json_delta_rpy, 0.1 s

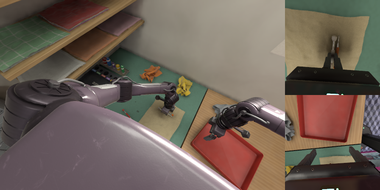R 460 -183 181, 0 0 -100, -100 0 0, 110. L 480 83 29, 0 0 -100, 100 0 0, 9. Base. Head 35 59. Camera 113 37 839, 41 29 -86, 57 -82 0

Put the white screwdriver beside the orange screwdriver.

{"left": {"grip": 0.29}}
